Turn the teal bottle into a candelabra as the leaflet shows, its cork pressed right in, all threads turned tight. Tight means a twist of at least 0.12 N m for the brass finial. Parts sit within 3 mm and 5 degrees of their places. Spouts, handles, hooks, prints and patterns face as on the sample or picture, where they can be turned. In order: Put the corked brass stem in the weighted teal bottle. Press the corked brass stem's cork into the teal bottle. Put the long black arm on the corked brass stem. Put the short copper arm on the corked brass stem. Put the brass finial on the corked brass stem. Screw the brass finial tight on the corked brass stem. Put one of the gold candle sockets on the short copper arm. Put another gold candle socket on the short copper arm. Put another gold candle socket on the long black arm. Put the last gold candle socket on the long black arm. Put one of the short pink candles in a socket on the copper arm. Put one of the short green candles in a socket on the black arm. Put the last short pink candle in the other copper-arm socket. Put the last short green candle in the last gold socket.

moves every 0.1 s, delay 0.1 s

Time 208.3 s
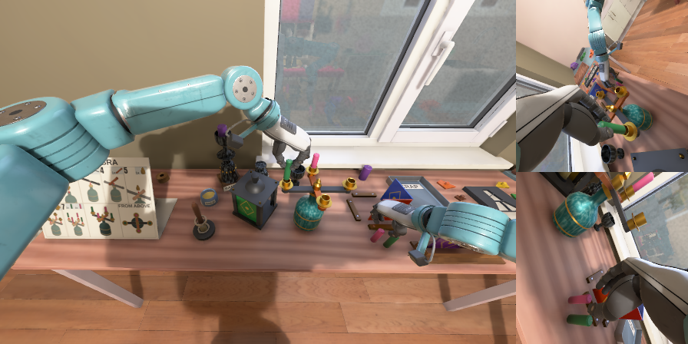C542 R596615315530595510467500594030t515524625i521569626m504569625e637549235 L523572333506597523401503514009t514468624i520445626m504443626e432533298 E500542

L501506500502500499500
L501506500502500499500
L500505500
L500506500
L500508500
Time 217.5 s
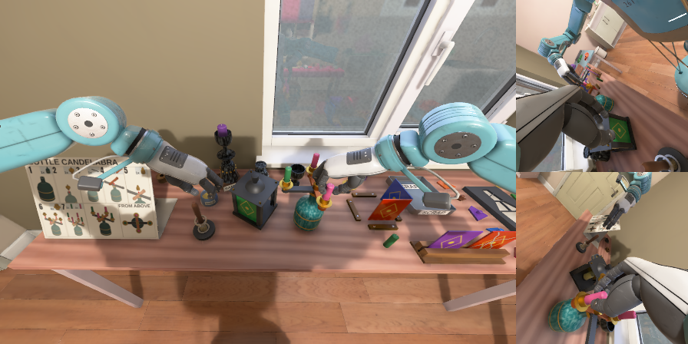C542 R546579318502597523405495531013t514533624i521561626m503561625e626550263 L470577315508597525401504514024t515473624i521433625m504433625e383539271 E500542

R500490500t501491500i500510499m500509500
R500481500t501492500i500509499
R502474500t501494500i500506500m501505500
R506471499501500500500
R521475497502500499500
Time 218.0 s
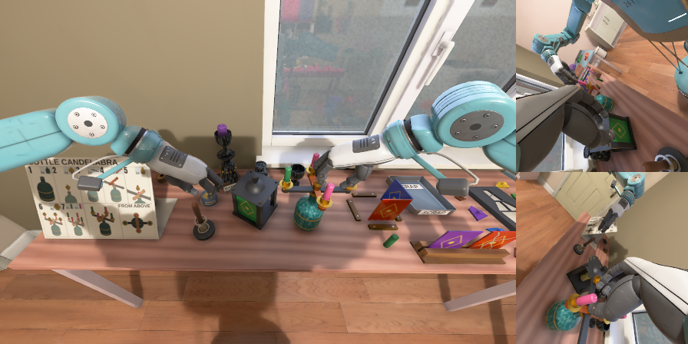C542 R547570318502597523405495531030t515525624i521570625m504570625e626548265 L470577315508597525401504514024t515473624i521433625m504433625e383539271 E500542

R538485495
R548502494501500498500
R549518494501500498500
R546531494502501498500
R543536494502501498500
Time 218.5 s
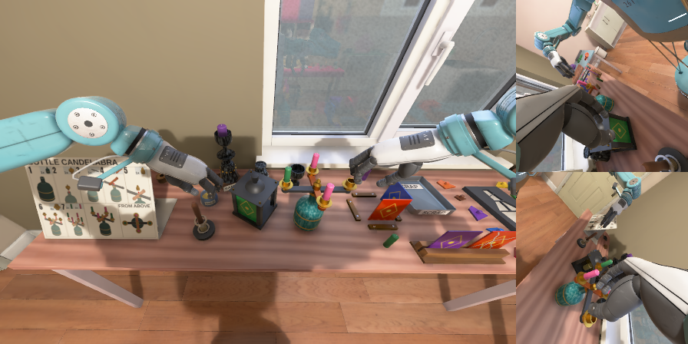C542 R567570315504597526405496531030t515525624i521569626m504569625e633545250 L470577315508597525401504514024t515473624i521433625m504433625e383539271 E500542

R541538494
R541538495501500498500
R541539495502500498500
R541538494
R541538494501501498500
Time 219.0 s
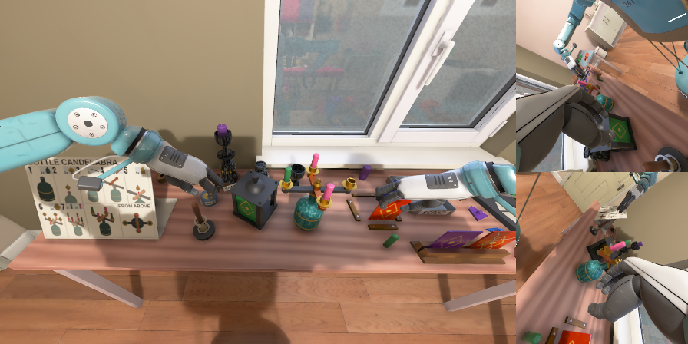C542 R589590313507595529405498531030t515525624i521569626m504569625e638542230 L470577315508597525401504514024t515473624i521433625m504433625e383539271 E500542

R539539495502501498500
R531542496502500498500
R521543497502500498500
R510535499
R503524499
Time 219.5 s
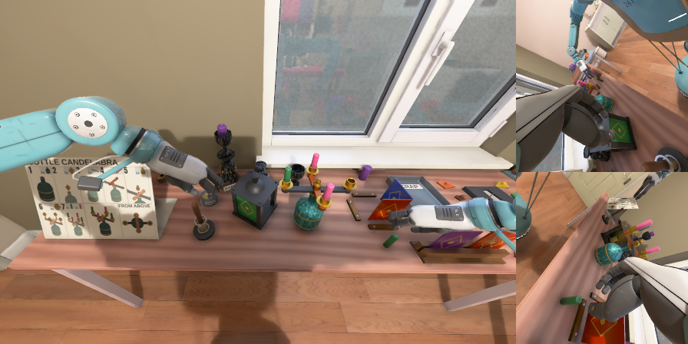C542 R605611310510594531405499532030t515525624i521569626m504569625e638540225 L470577315508597525401504514024t515473624i521433625m504433625e383539271 E500542

R500513500
hold
hold
hold
hold
R499509499
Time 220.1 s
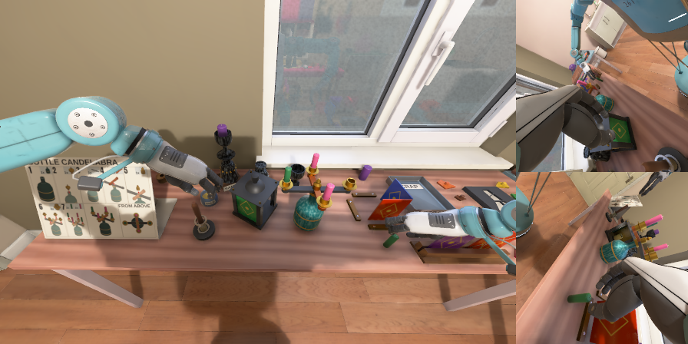C542 R605615310510594531405500532030t515525624i521569626m504569625e638542227 L470577315508597525401504514024t515473624i521433625m504433625e383539271 E500542

R499518499
R500521499
R500518500
R500511500
hold
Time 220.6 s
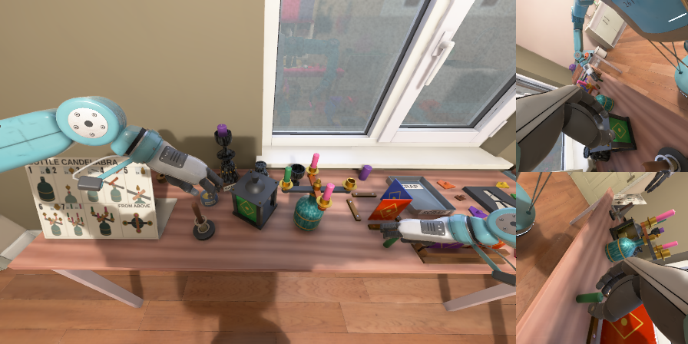C542 R605624310510594531405500532030t515525624i521569626m504569625e638544229 L470577315508597525401504514024t515473624i521433625m504433625e383539271 E500542

hold
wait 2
R500501500499501499500t500506500i500493500m500496501
hold
R499502500i500493500m500495500
Rt500505500i500493500m500494500
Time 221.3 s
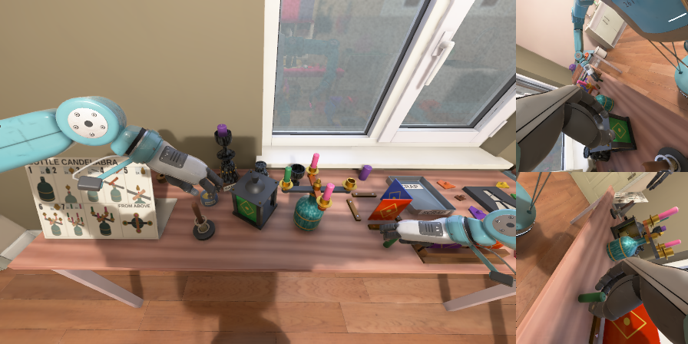C542 R605624310511595531406501533022t515528625i521565626m504567626e638545229 L470577315508597525401504514024t515473624i521433625m504433625e383539271 E500542

Rt500504500i500493500m500494500
R500501500t500504500i500493500m500495500
R500502500t500500499i500498499m500494500
R500501500m500494500
R500493500t501502499i500496498m500499499
